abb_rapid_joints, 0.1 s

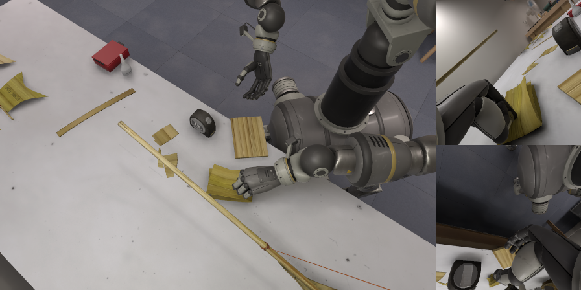R joints 63 40 -103 122 12 -39 -94, 423 34 811, 74 63 -24, -48 24 -84, 39, tips 13 13 105, 18 65 105, 3 65 105, -10 66 102, -23 67 92. L joints -13 25 3 113 8 -27 19, 479 307 768, 42 1 -91, -91 -3 -42, 0, tips 18 -37 67, 16 -33 101, 5 -36 62, -8 -33 55, -18 -32 50. Torso joints 237. Camera 578 566 1466, -8 -48 -87, -99 14 1
T_ROB_R: MoveAbsJ [62.9,39.6,-103.1,121.6,12.5,-38.6,-93.7], vmax, fine, tool0;
T_ROB_R: g_MoveTo 39.1;
T_ROB_R: Set_thumb [12.7,13.4,104.7];
T_ROB_R: Set_index [17.8,65.0,105.3];
T_ROB_R: Set_middle [3.2,65.1,104.9];
T_ROB_R: Set_ring [-10.0,65.7,101.9];
T_ROB_R: Set_little [-22.8,67.1,91.9];
T_ROB_L: MoveAbsJ [-12.9,25.5,3.4,113.2,8.2,-27.1,18.8], vmax, fine, tool0;
T_ROB_L: g_MoveTo 0.0;
T_ROB_L: Set_thumb [18.1,-37.2,67.3];
T_ROB_L: Set_index [15.8,-32.9,101.4];
T_ROB_L: Set_middle [5.2,-36.3,62.2];
T_ROB_L: Set_ring [-8.4,-33.5,55.3];
T_ROB_L: Set_little [-18.4,-32.2,49.9];
Set_torso [236.8];

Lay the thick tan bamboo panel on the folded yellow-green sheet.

T_ROB_R: MoveAbsJ [63.6,40.6,-103.6,121.2,15.3,-35.7,-108.9], vmax, fine, tool0;
T_ROB_R: Set_thumb [12.6,13.6,104.6];
T_ROB_R: Set_index [17.8,65.4,105.3];
T_ROB_R: Set_middle [3.2,65.0,104.9];
T_ROB_R: Set_ring [-10.1,65.6,101.9];
T_ROB_R: Set_little [-22.9,67.1,91.9];
T_ROB_L: MoveAbsJ [-12.8,25.3,3.2,112.5,8.1,-26.7,18.7], vmax, fine, tool0;
T_ROB_L: Set_thumb [18.4,-37.5,67.7];
T_ROB_L: Set_index [15.7,-32.5,101.3];
T_ROB_L: Set_middle [5.1,-36.3,62.1];
T_ROB_L: Set_ring [-8.4,-33.5,55.2];
T_ROB_L: Set_little [-18.3,-32.2,49.8];
